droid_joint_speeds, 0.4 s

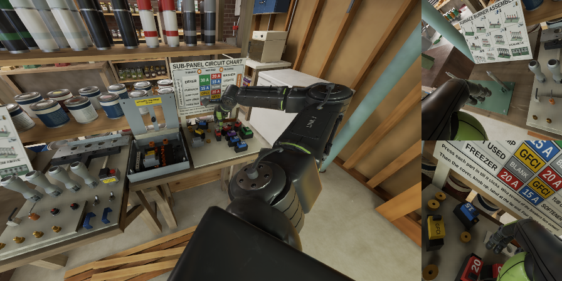R joints 58 110 -69 102 69 -53 54, 330 -649 941, 1 1 -100, 66 -76 0, 46, tips 15 16 124, 24 77 125, 6 77 125, -10 41 66, -22 39 59. L joints 101 30 -68 84 67 -96 49, 574 138 1146, 0 0 -100, -100 0 0, 96, tips 15 12 123, 21 -106 124, 4 -106 125, -13 -107 122, -28 -104 102. Torso joints 377. Base. Head -61 40. Camera 63 -77 1355, 37 -67 -64, -88 -48 0

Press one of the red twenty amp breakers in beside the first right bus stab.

[-0.08, -0.07, -0.21, 0.00, -0.19, 0.24, 0.21, 0.66, 0.000, 0.023, 0.000, 0.000, -0.023, 0.000, 0.000, -0.023, 0.000, 0.000, 0.000, 0.000, 0.000, 0.000, 0.000, 0.00, 0.00, 0.00, 0.00, 0.00, 0.00, 0.00, 0.00, 0.000, 0.000, 0.000, 0.000, 0.000, 0.000, 0.000, 0.000, 0.000, 0.000, 0.000, 0.000, 0.000, 0.000, 0.000, 0.000, 0.000, 0.000, 0.000, 0.00, 0.00]
